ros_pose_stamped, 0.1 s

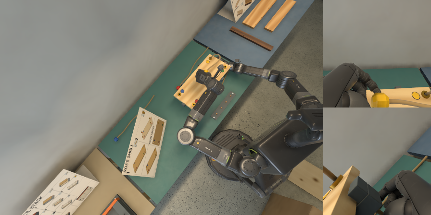R 679 -149 948, 39 92 -11, 92 -39 0, 7, tips 15 31 125, 16 62 126, 6 43 74, -10 40 66, -21 39 59. L 570 10 1150, 27 -58 -77, -91 -42 0, 13, tips 15 -27 124, 16 -66 125, 7 -45 62, -10 -43 56, -22 -42 51. Base. Camera 197 459 2162, 33 -8 -94, -58 -81 -13
right_pose: {position: {x: 0.6789, y: -0.1486, z: 0.9477}, orientation: {x: -0.620, y: -0.410, z: -0.557, w: 0.370}}
right_gripper: {position: 0.0065}
right_thumb: {thumb_x: 0.0153, thumb_y: 0.0311, thumb_z: 0.1245}
right_index: {index_x: 0.0155, index_y: 0.0618, index_z: 0.1258}
right_middle: {middle_x: 0.0063, middle_y: 0.0433, middle_z: 0.0744}
right_ring: {ring_x: -0.0099, ring_y: 0.0401, ring_z: 0.0660}
right_little: {little_x: -0.0212, little_y: 0.0391, little_z: 0.0594}
left_pose: {position: {x: 0.5699, y: 0.0100, z: 1.1503}, orientation: {x: 0.793, y: -0.505, z: 0.288, w: 0.182}}
left_gripper: {position: 0.0132}
left_thumb: {thumb_x: 0.0148, thumb_y: -0.0271, thumb_z: 0.1239}
left_index: {index_x: 0.0161, index_y: -0.0659, index_z: 0.1254}
left_middle: {middle_x: 0.0066, middle_y: -0.0449, middle_z: 0.0622}
left_ring: {ring_x: -0.0100, ring_y: -0.0432, ring_z: 0.0559}
left_little: {little_x: -0.0221, little_y: -0.0420, little_z: 0.0507}
base: {forward: 0.0000, left: 0.0000, turn_left: 0.000}

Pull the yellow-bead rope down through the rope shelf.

right_pose: {position: {x: 0.6798, y: -0.1467, z: 0.9474}, orientation: {x: -0.621, y: -0.409, z: -0.557, w: 0.370}}
right_gripper: {position: 0.0007}
right_thumb: {thumb_x: 0.0153, thumb_y: 0.0355, thumb_z: 0.1245}
right_index: {index_x: 0.0165, index_y: 0.0558, index_z: 0.1258}
right_middle: {middle_x: 0.0062, middle_y: 0.0437, middle_z: 0.0739}
right_ring: {ring_x: -0.0099, ring_y: 0.0402, ring_z: 0.0658}
right_little: {little_x: -0.0210, little_y: 0.0391, little_z: 0.0594}
left_pose: {position: {x: 0.5692, y: 0.0097, z: 1.1508}, orientation: {x: 0.793, y: -0.505, z: 0.289, w: 0.182}}
left_gripper: {position: 0.0004}
left_thumb: {thumb_x: 0.0168, thumb_y: -0.0501, thumb_z: 0.1160}
left_index: {index_x: 0.0189, index_y: -0.0433, index_z: 0.1173}
left_ring: {ring_x: -0.0101, ring_y: -0.0434, ring_z: 0.0558}
left_little: {little_x: -0.0218, little_y: -0.0421, little_z: 0.0506}
